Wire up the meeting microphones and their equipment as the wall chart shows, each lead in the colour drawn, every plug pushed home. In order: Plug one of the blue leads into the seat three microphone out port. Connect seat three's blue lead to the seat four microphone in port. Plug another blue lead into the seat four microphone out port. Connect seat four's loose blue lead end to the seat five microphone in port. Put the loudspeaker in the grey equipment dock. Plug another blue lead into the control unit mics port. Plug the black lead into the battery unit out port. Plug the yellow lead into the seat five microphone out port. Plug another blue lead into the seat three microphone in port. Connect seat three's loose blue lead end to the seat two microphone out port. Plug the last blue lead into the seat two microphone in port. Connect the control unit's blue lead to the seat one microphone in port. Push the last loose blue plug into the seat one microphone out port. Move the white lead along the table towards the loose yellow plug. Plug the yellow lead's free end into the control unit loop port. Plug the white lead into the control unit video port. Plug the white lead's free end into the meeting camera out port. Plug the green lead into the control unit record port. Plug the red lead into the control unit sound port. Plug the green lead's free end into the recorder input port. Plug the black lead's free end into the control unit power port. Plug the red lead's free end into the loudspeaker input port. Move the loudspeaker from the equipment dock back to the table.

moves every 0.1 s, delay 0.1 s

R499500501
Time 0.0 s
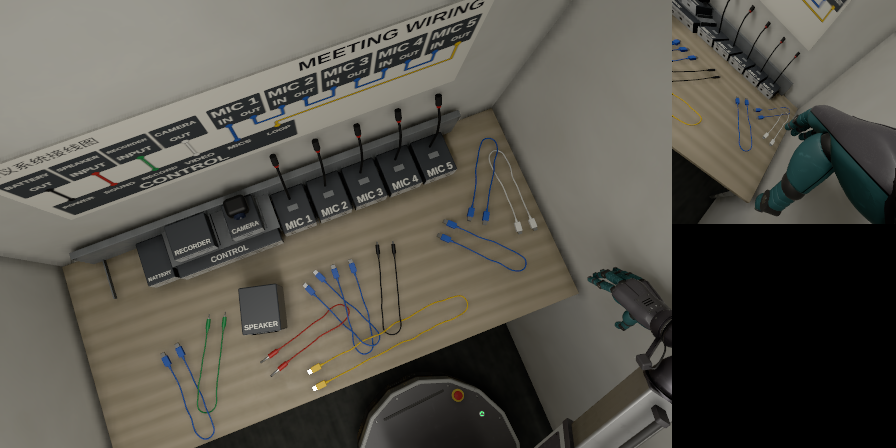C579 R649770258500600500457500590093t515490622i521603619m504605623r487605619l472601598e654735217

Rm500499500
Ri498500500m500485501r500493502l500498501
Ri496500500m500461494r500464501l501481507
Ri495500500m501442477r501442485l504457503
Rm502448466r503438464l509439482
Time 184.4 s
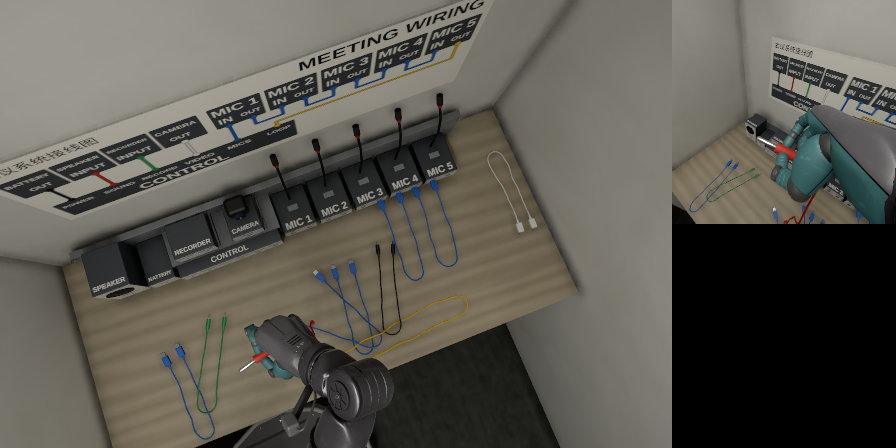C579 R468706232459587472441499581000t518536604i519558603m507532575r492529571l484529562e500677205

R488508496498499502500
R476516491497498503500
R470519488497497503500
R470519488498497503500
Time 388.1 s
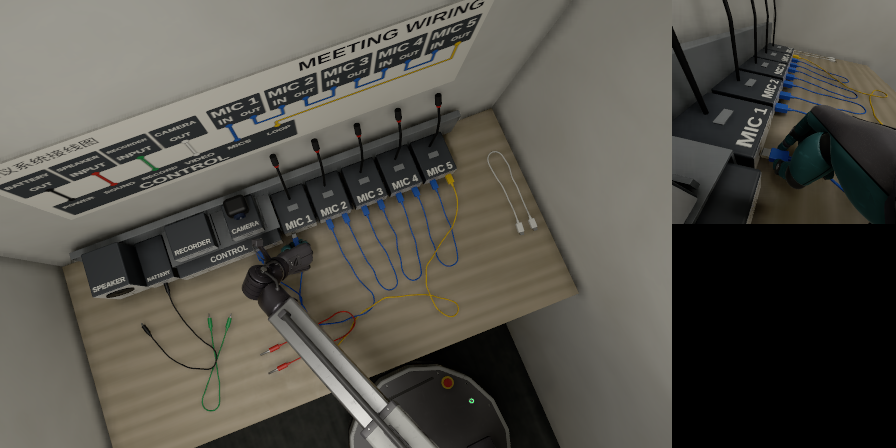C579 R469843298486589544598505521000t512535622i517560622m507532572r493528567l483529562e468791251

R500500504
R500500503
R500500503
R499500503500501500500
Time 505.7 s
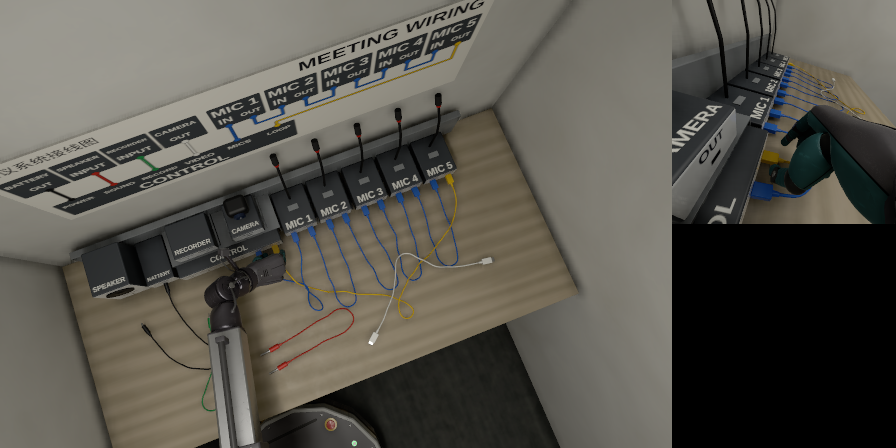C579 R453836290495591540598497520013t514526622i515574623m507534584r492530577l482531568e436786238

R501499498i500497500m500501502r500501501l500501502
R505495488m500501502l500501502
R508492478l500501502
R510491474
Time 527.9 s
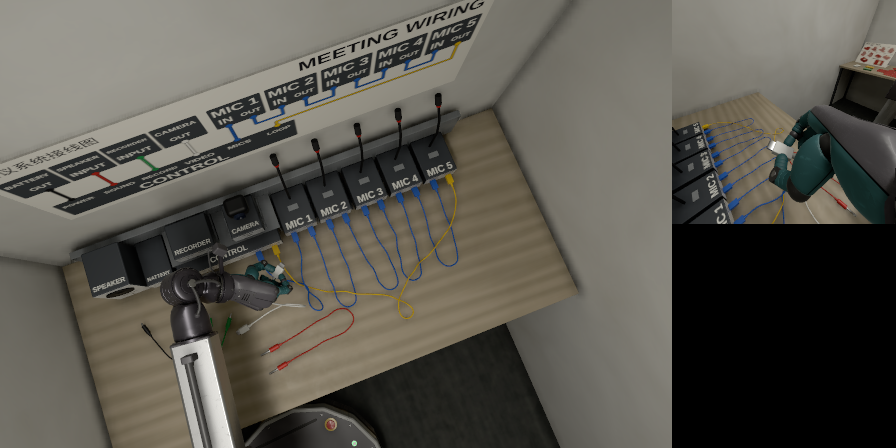C579 R470774272535581548580500441000t519534604i519560603m507532574r492529569l484529562e437738239

R538528500496501502500
R539529500496498503500
R538530501495497504500
R535531502495496504500
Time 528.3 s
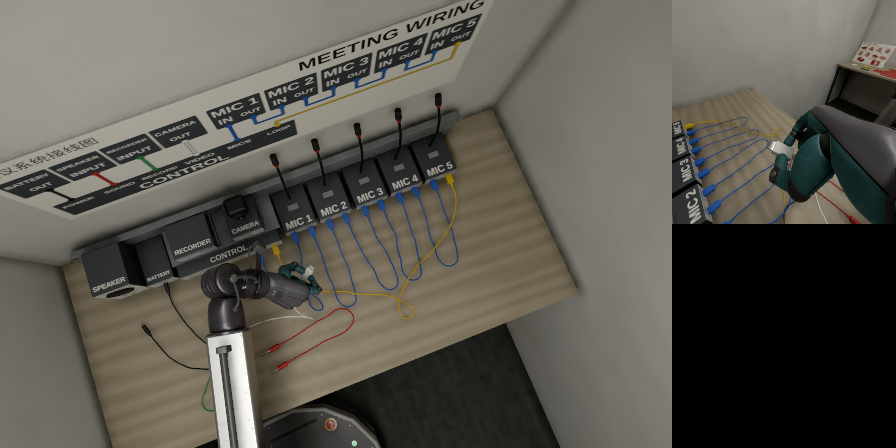C579 R486786272532584543580500440000t519534604i519560603m507532574r492529569l484529562e452747241

R526533503495494504500
R515532503495491503500
R504528502496489502500
R495521502497488501500
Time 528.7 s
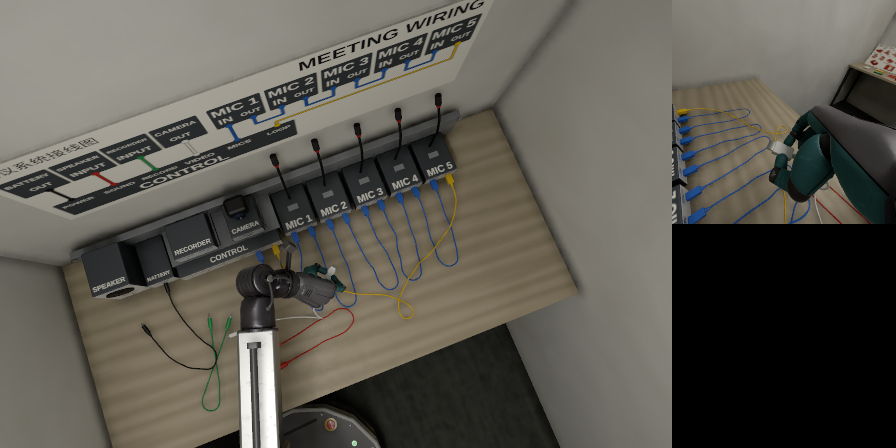C579 R495800274524589540586500449000t519534604i519560603m507532574r492529569l484529562e460756240

R492518502497487501500
R490517502497487501500
R488517502497487501500
R484517502498487501500
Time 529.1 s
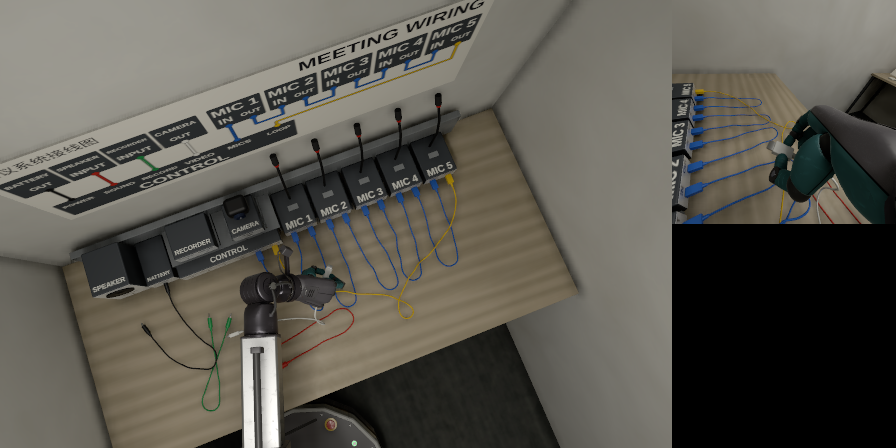C579 R491808274515591539594499465000t519534604i519560603m507532574r492529569l484529562e459762236

R483517503498486501500
R482517502498487501500
R482516502498488501500
R480515503498489501500
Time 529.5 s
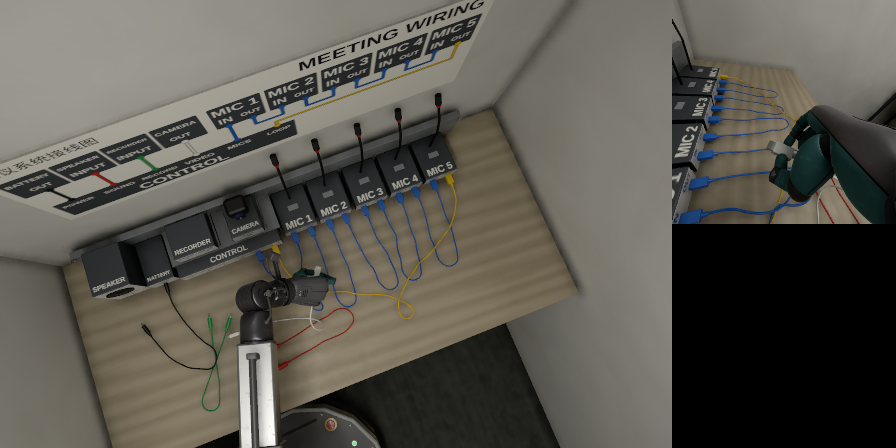C579 R484815275507592539599500483000t519534604i519560603m507532574r492529569l484529562e456767232

R480514503498489501500
R481513502498490500500
R488508501499494500500
R496503501
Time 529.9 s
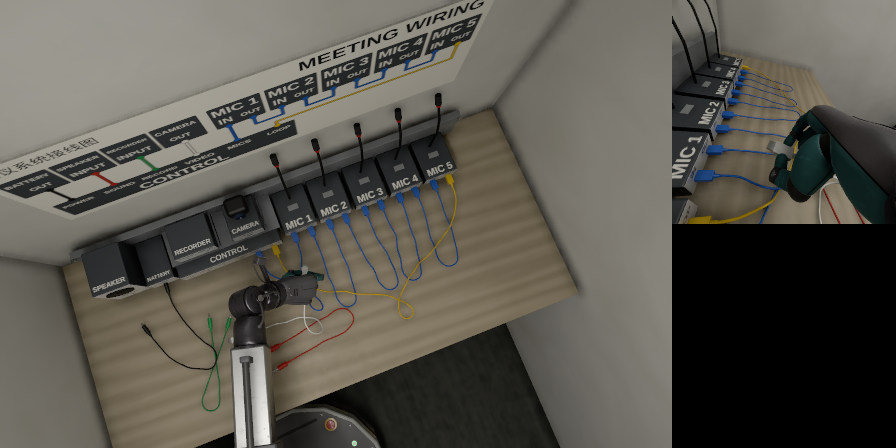C579 R477820275502593537600500497000t519534604i519560603m507532574r492529569l484529562e452770230

hold
hold
R484509502500493500500
R469518503499487500500
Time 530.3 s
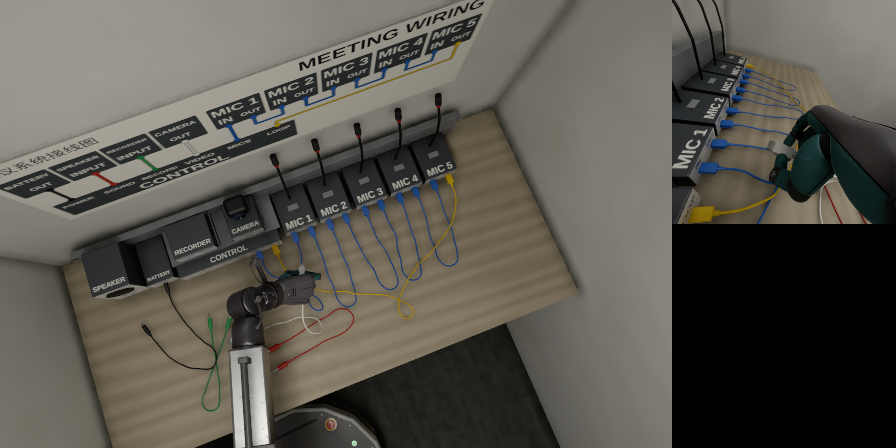C579 R473822276500593537600500502000t519534604i519560603m507532574r492529569l484529562e450772229

R461522503498484500500
R462520502498484500500
R463519500499485501500
R464519498499486502500
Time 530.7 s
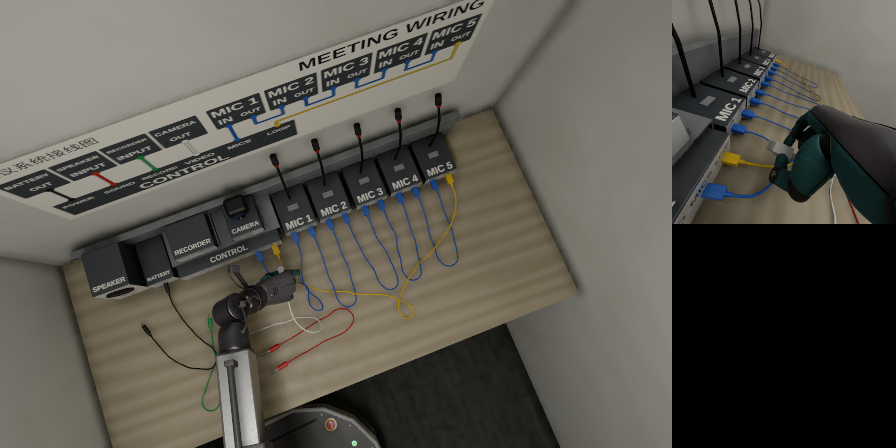C579 R457831276492594533597500524000t519534604i519560603m507532574r492529569l484529562e441779226

R463521496498490504500
R464522494497495507500
R464523492497498509500
R467522493497498509500
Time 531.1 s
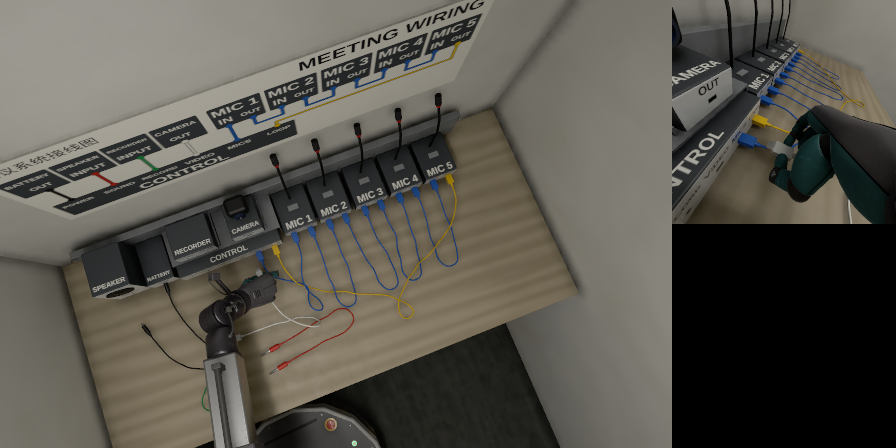C579 R442840273481594529594509533000t519534604i519560603m507532574r492529569l484529562e433784223

R477518500
R489513508
R496509511
R497507510
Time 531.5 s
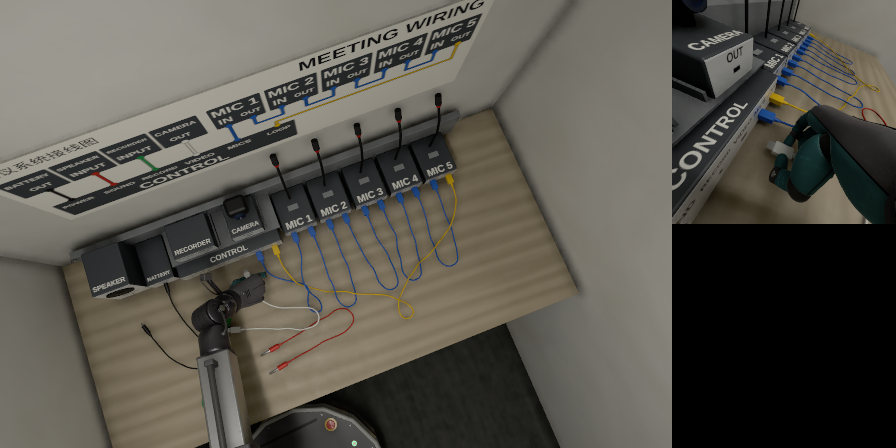C579 R435846274477593527593513534000t519534604i519560603m507532574r492529569l484529562e430789226

R498505507
R499503505
hold
hold
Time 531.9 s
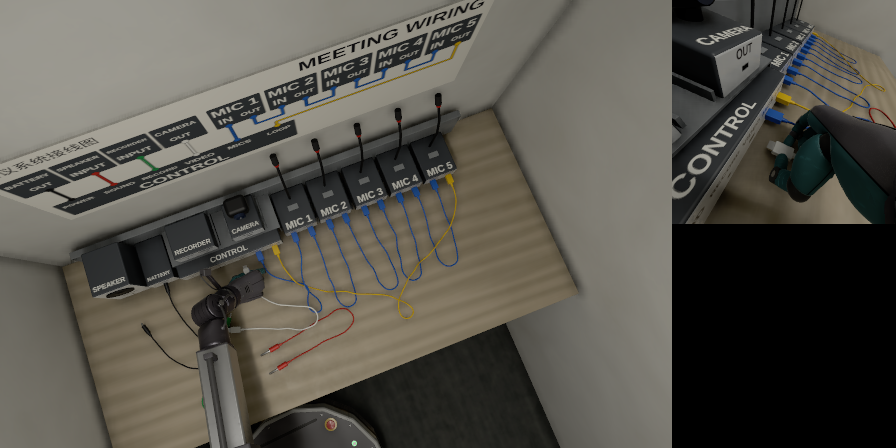C579 R434847277477593527593513534000t519534604i519560603m507532574r492529569l484529562e429790228

R500500500
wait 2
R500500501
R499500503499500500500
R498500505
R498500506499501501500
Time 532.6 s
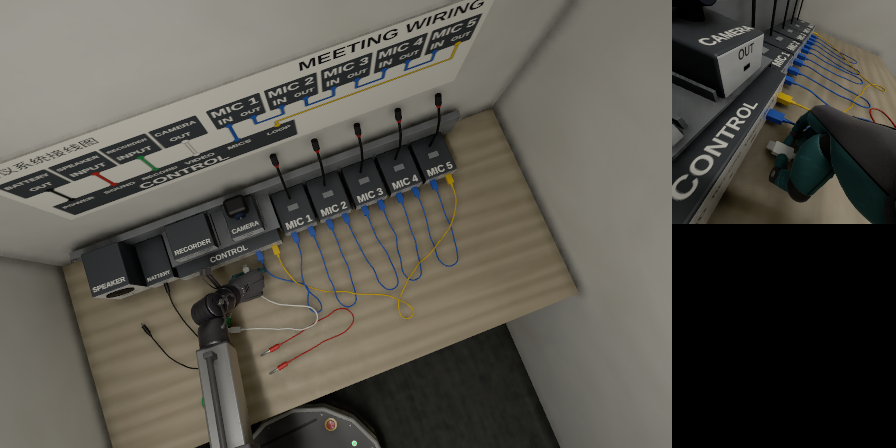C579 R434847277477594527593514534000t519534604i519560603m507532574r492529569l484529562e429790229

R498500505499501501500
R498500505499501500500
R498500505499501500500
R498500505499501500500
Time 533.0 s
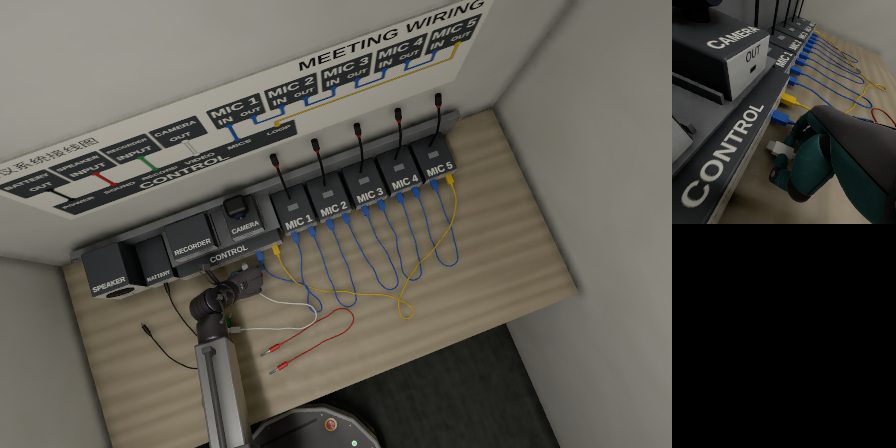C579 R433848279477594526594515532000t519534604i519560603m507532574r492529569l484529562e428790232

R498500505
R498500505499500500500
R498500505
R499500504
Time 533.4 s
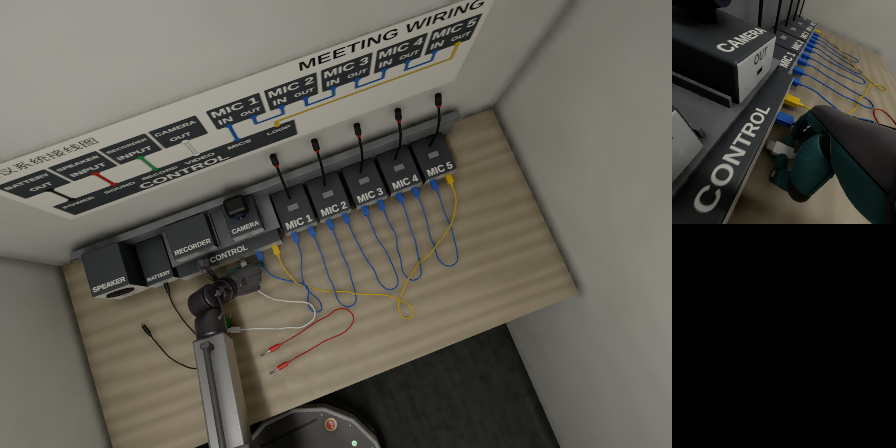C579 R432848281477594525594515532000t519534604i519560603m507532574r492529569l484529562e427790234

R499500504
R499500503
R499500503
R499500503
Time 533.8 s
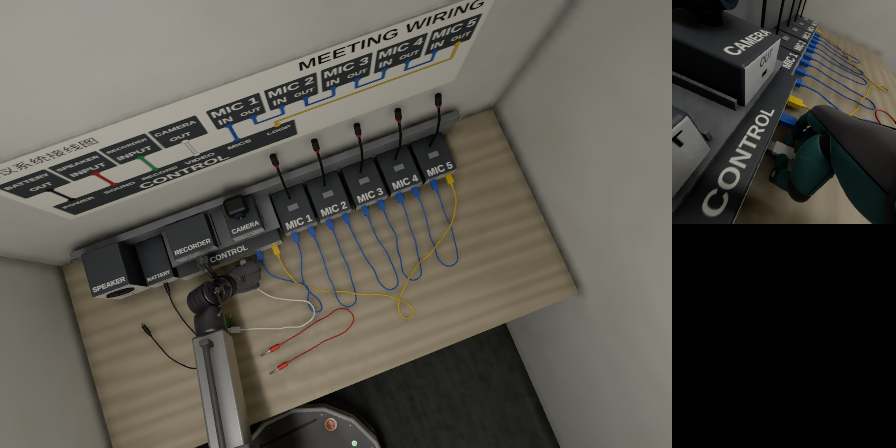C579 R431848282477594525594515532000t518534604i519560603m507532574r492529569l484529562e426790235

R499500504
R499500504500501500500
R499500504500502500500
R498501504500502500500
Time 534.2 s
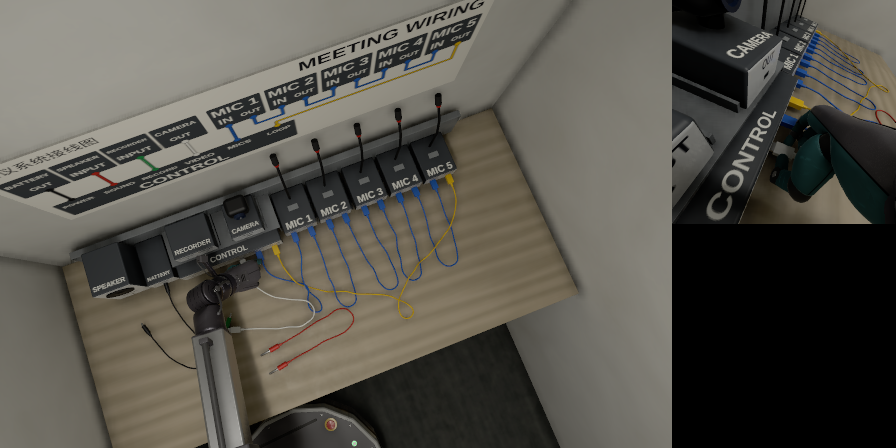C579 R431847283477594525594515530000t517534604i519560603m507532574r492529569l484529562e426790237

R500501500500499500500
hold
hold
R500500501
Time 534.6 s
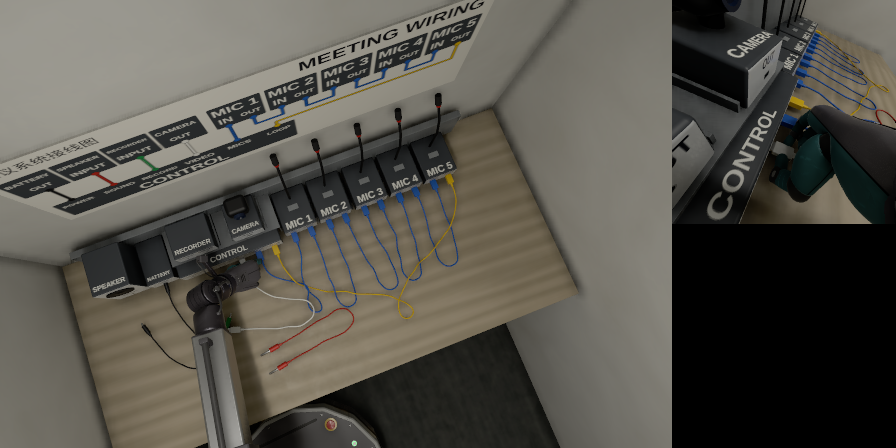C579 R431848283477594525594515531000t518534604i519560603m507532574r492529569l484529562e426790236

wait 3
R500500502500501500500
R499500503500502500500
R499500504
R499501505500501500500
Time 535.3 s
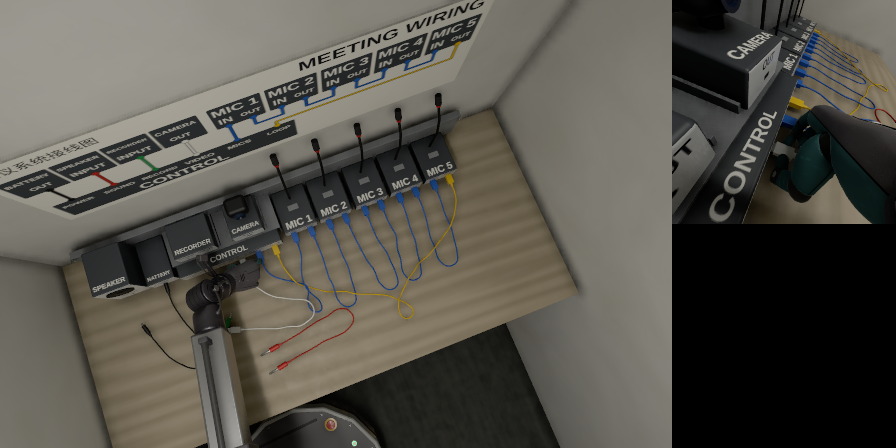C579 R431847283477594525594515530000t517534604i519560604m507532574r492529569l484529562e426790237

R498501505500502500500
R498501505
R498501506499502500500
R498501506
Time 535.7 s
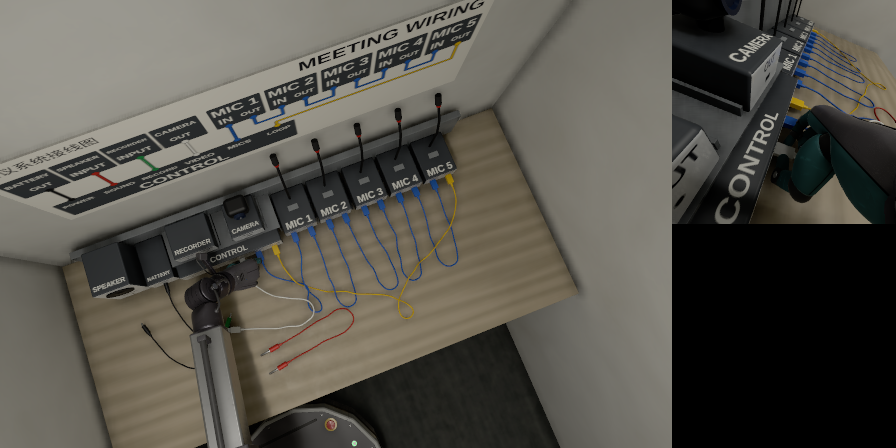C579 R431847284478594526595515527000t516535604i519560604m507532574r492529569l484529562e425790238

R498502506500501500500
R498502506500501500500
hold
hold
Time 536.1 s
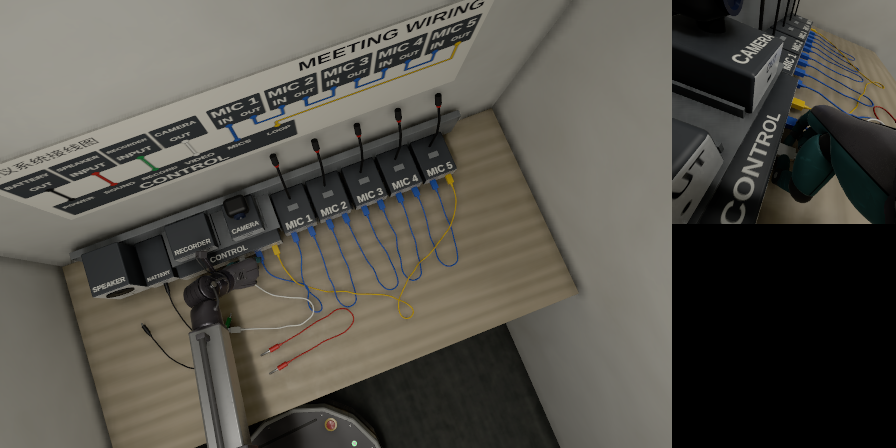C579 R431847285478594526595515526000t515535604i519560604m507532574r492529569l484529562e424790239

hold
R499501503t503510495i502490495r500500498l500500502
R499501502t501502499i501498499r500500499l500500501
Rt500499500i500501500r499500500l501500500
R499501502r499500500l501500500
R500501501t500498500r500500499
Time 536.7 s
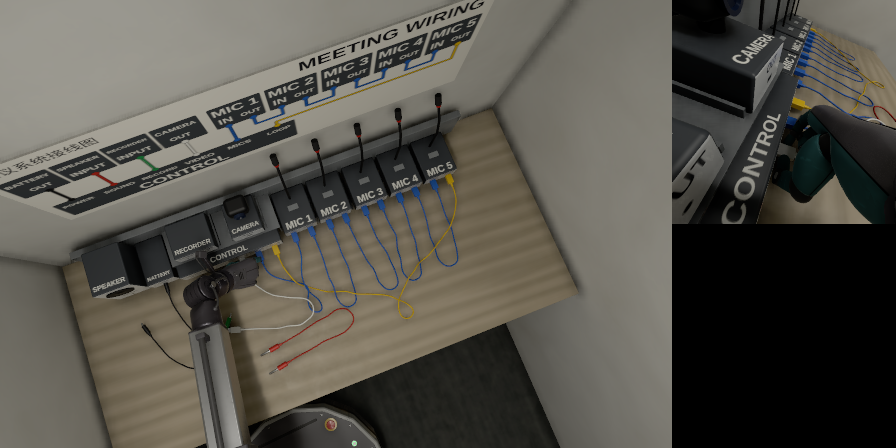C579 R430847285478594526595515526000t515534604i519562604m507532574r492529569l483529562e424790239

R501500500i499500500r500500499
R502495498t500496500i499503500
R503488496t501494501i499505501m500501503r500501503l500501504
R504483495t502495500i499505501m500502506r499502505
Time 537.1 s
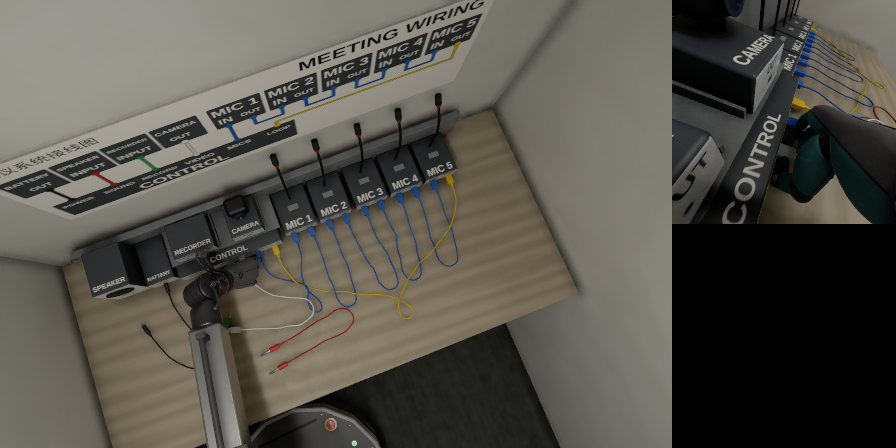C579 R431847285478594526595515526001t515532604i518564604m507532574r492529569l483529562e424789239

R504482495t502498500i500502501r499502506
R503488497r499501503l500503505
Rm500501503r500501503
Rm499502507l500502504
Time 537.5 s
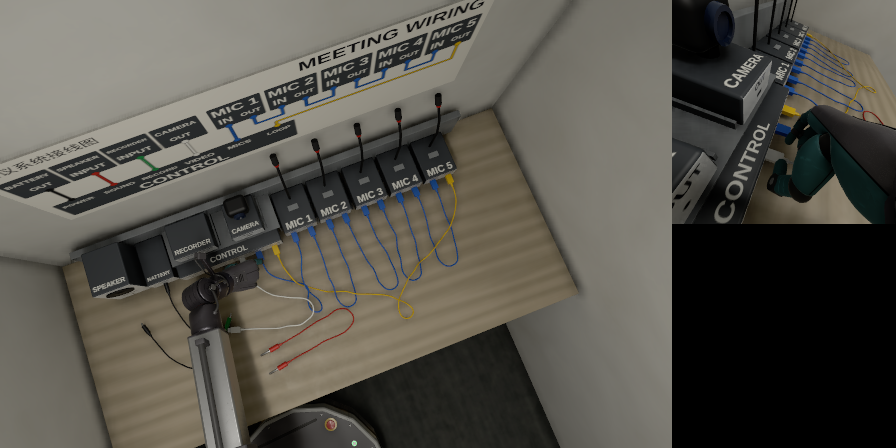C579 R432840283478594526595515526008t517528604i518568605m507534579r491531575l483530566e426783237

Rm499502507r500500502
R500500499l500501502
R500498489500499500500
R501496479500496500500
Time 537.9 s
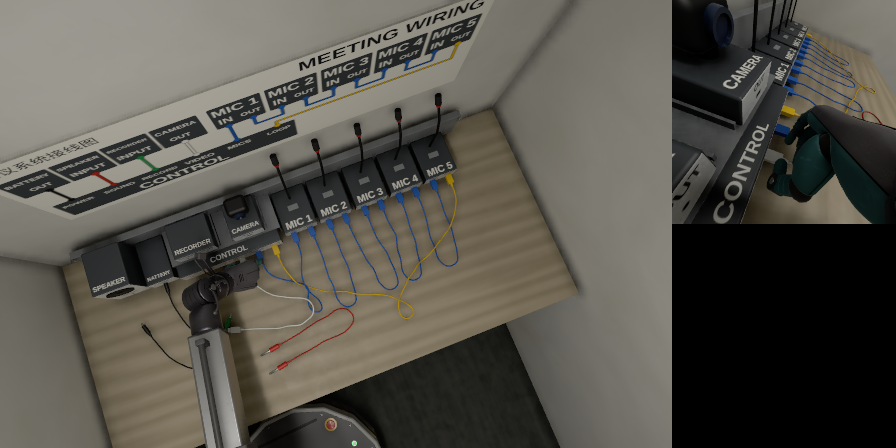C579 R432840283478594526595515526009t517528604i518568605m506536586r491531578l482532570e426783236

R501496476501490499500
R501497478501484498500r500500499
R501498481501481498500
R501499482501480498500
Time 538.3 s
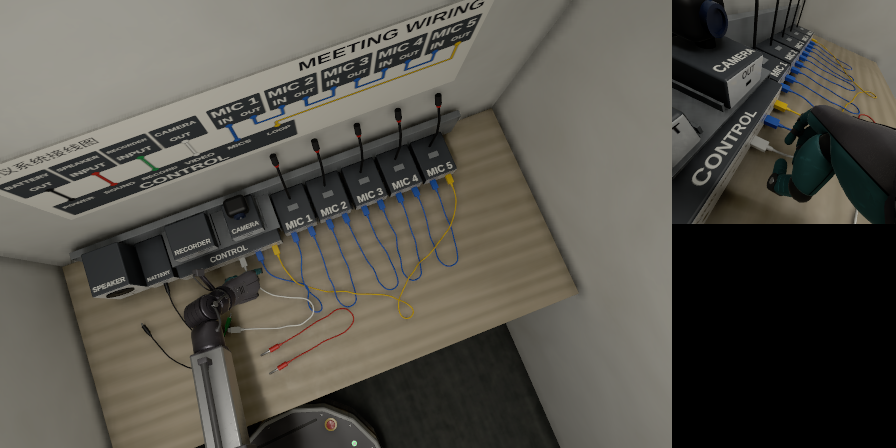C579 R432839273476594523590513542009t517528604i518568605m506536586r491531579l482532570e430782222

R501499482501480499500
R501499482502480499500
R501500481502480499500
R501501481502481499500
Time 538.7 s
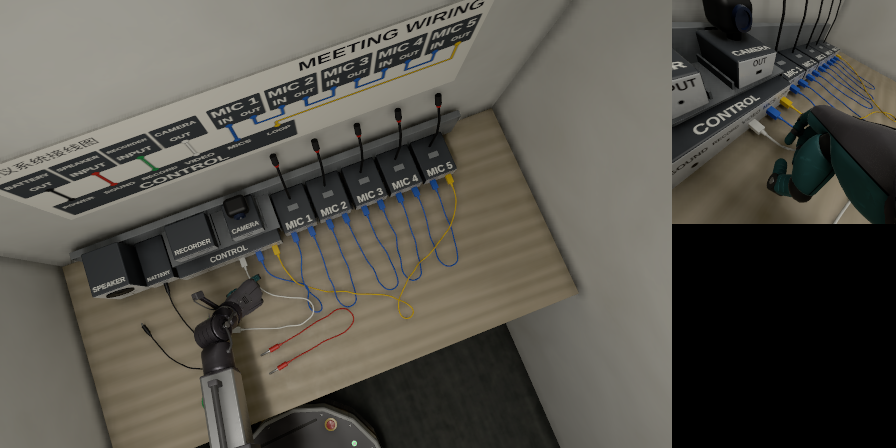C579 R433838265472594518574510566009t517528604i518568605m506536586r491531578l482532570e437782211

R501501482502481499500
R501501482502481499500
R501502482502480499500
R501503482502480500500
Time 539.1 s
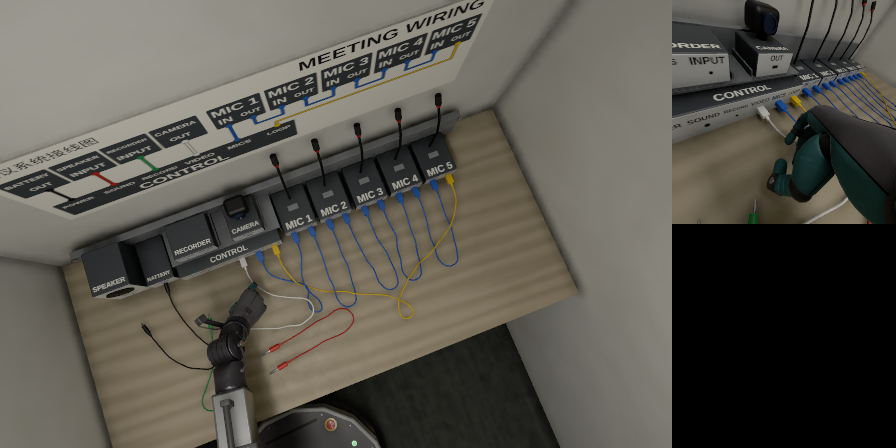C579 R433839257469594512554506584009t517528604i518568605m506536586r491531578l482532570e444783201

R501504482502481500500
R500504482502481500500
R500506483502480500500
R500506483502480500500
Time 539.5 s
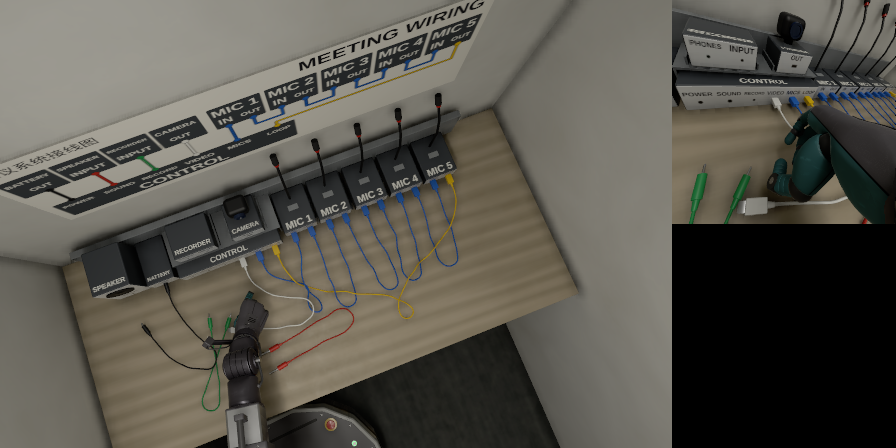C579 R433840249467594507528503596009t517528604i518568605m506536586r491531578l482532570e451784195

R501507483502480500500
R501507483501481500500
R501507485501482500500
R500506487501484501500
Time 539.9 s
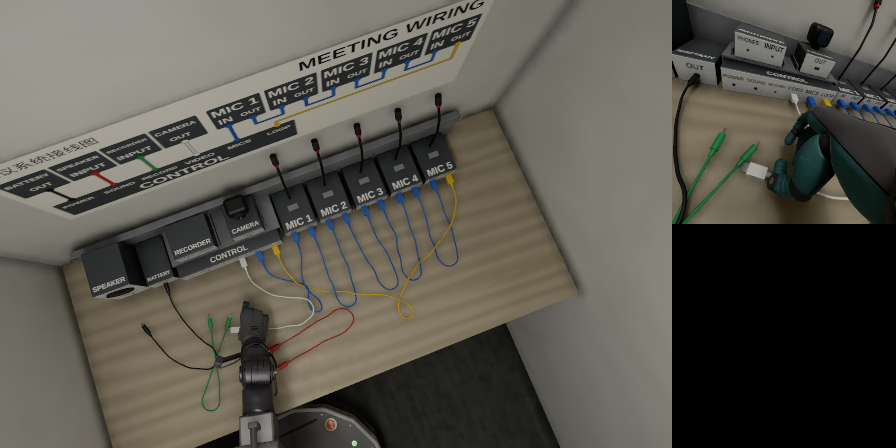C579 R433843241466594500501501600009t517528604i518568605m506536586r491531578l482532570e458787191

R500504493501490501500
hold
hold
hold
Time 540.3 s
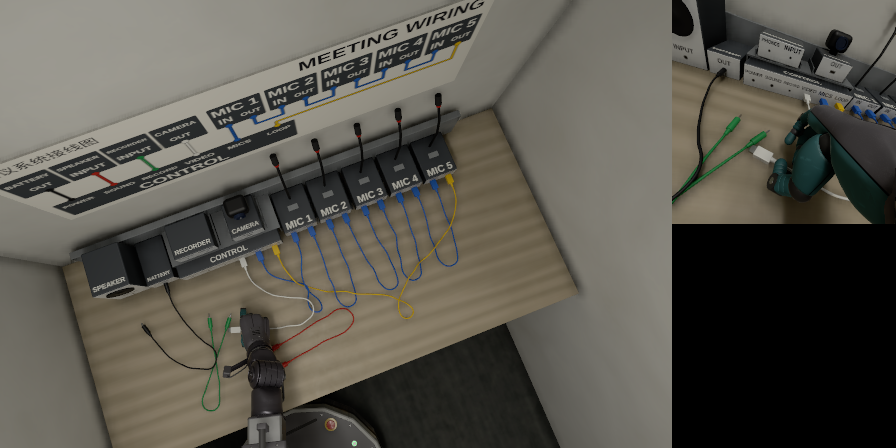C579 R433844238466594497489499599009t517528604i518568605m506536586r491531578l482532570e460788190

R499501500
R497502499
R496503499
R495503499
R495503499
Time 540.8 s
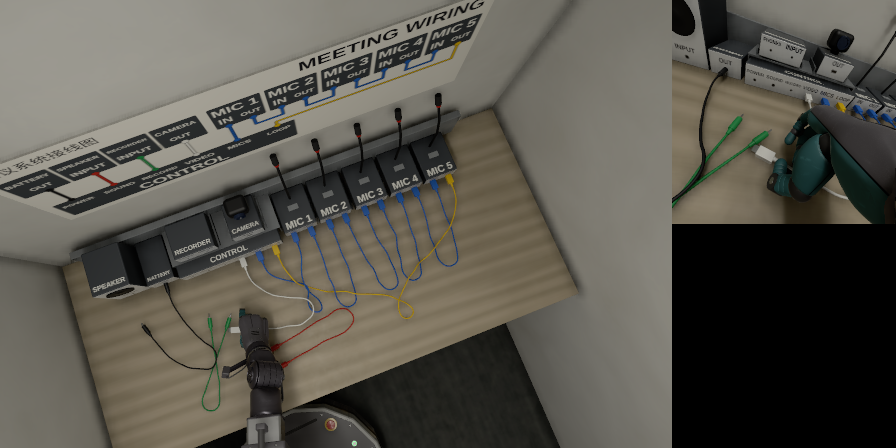C579 R433845238466594497489499599009t517528604i518568605m506536586r491531578l482532570e460789190

R495503499
R496503499500501500500
R496503499
R495503499
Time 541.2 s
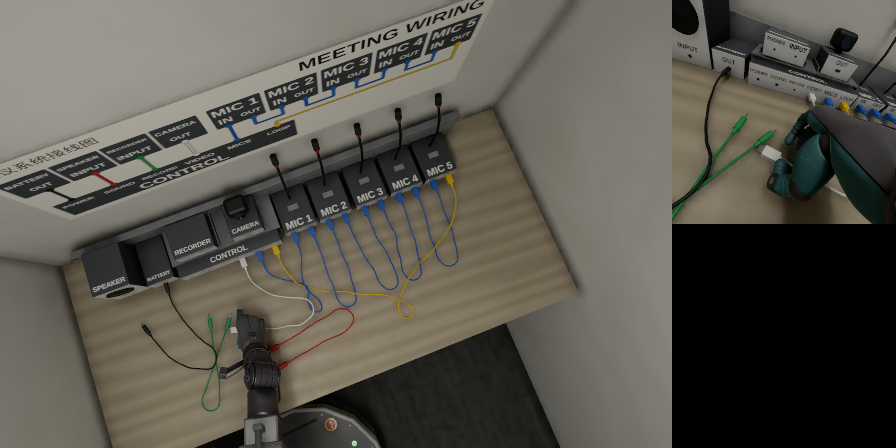C579 R430846237466594497490499600009t517528604i518568605m506536586r491531578l482532570e457790189

R495503499
R495503499
R496504499
R497504499
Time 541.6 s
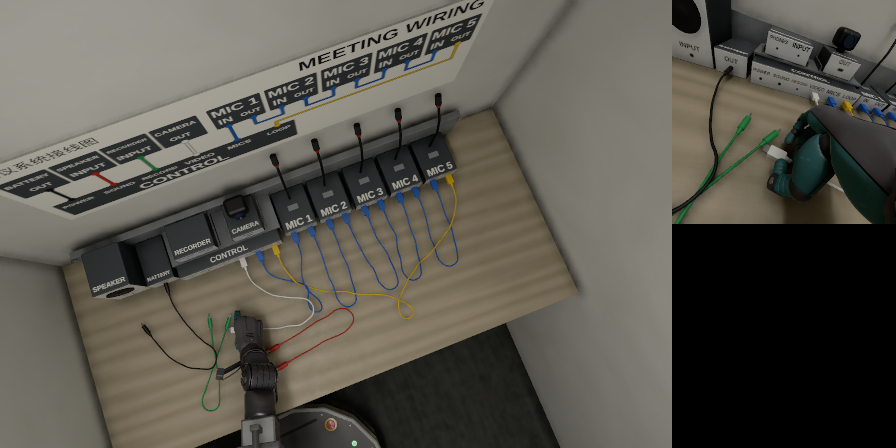C579 R428847236466594497490499600009t517528604i518568605m506536586r491531578l482532570e456791188

R497505500
R498505500
R499505501
R500505501
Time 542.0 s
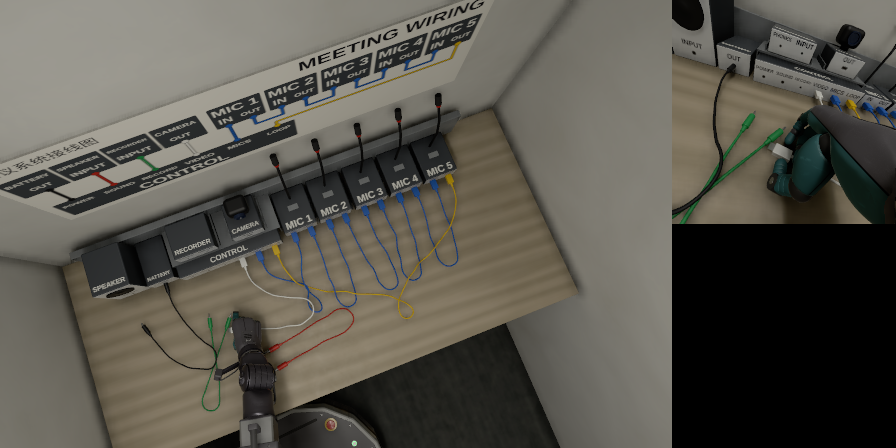C579 R427849236466594497490499600009t517528604i518568605m506536586r491531578l482532570e455792188

R500506501
R500506500
R500504500
R500503500
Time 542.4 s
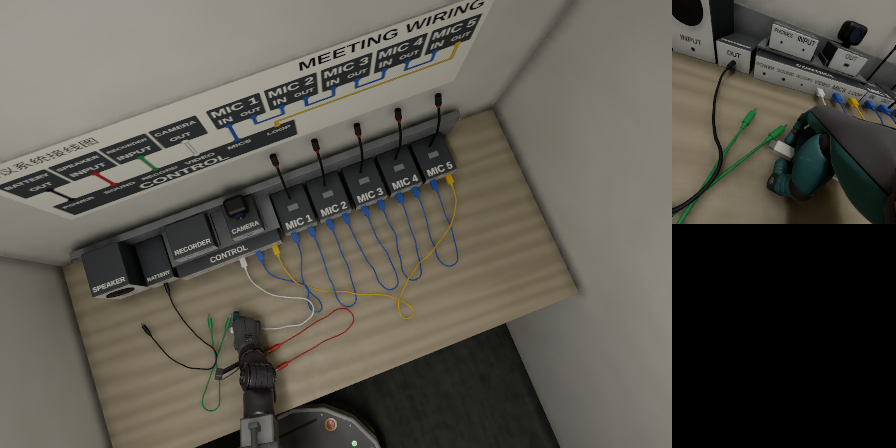C579 R427851236466594497490499600009t517528604i518568605m506536586r491531578l482532570e455794188

R500503501
hold
Ri499500500
hold
hold
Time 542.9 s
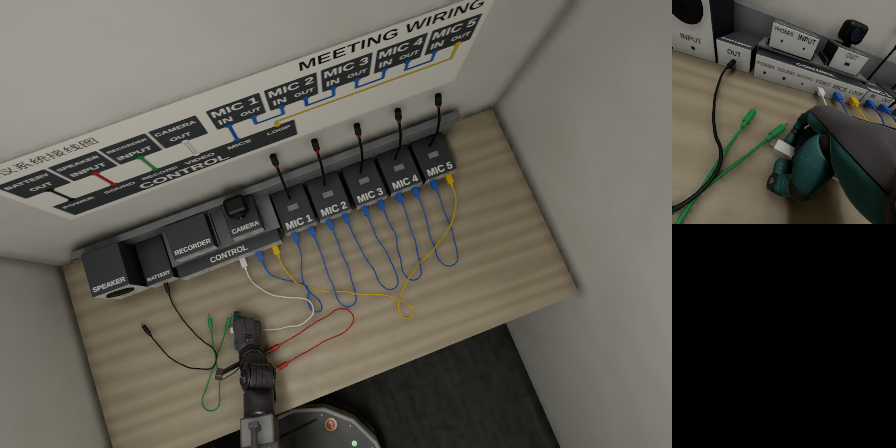C579 R427852236466594497490499600009t517528604i518567605m506536586r491531578l482532570e455794188

hold
Rt500504500i500497500
Rt500505500i500496500
hold
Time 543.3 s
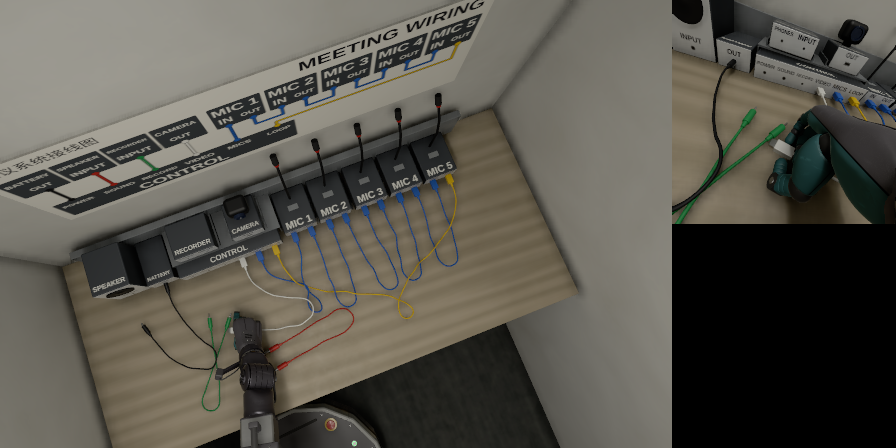C579 R427852236466594497490499600007t517529604i518566605m506536586r491531578l482532570e455794188

Ri501496500
Rt500502500i501496499
Ri501495499
Rt500500499i500497499
